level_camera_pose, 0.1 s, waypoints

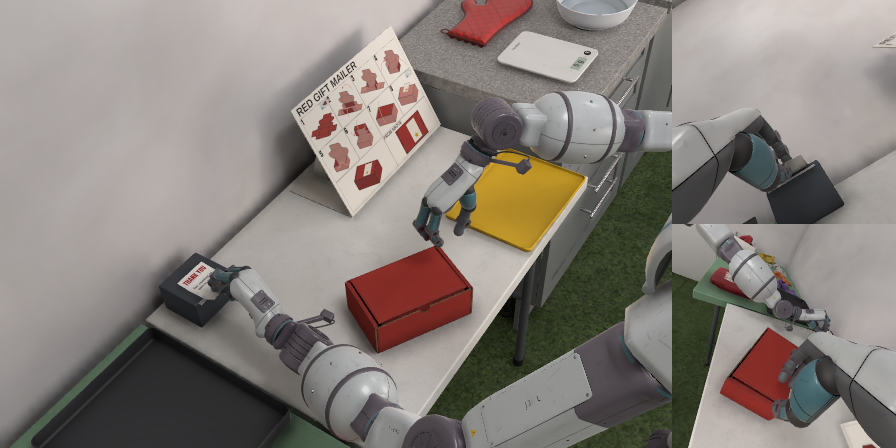R 136 1182 1181, -1 100 -1, -91 -1 -42, 30, tips 21 33 153, 30 83 154, 6 83 155. L -332 1240 1118, -67 47 57, 36 88 -31, 0, tips 22 -51 152, 30 -67 153, 5 -66 155. Base. Camera 1338, -6 69 72, 100 8 0
R534795545499600499409499458030t500500500i500500500m500500500 L417810530433547557536588469000t500500500i500500500m500500500 B500500500

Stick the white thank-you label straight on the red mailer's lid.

R540796548500600500409500459030t500500501 L427794526434547558536588469000t501488495i499509496m501507497
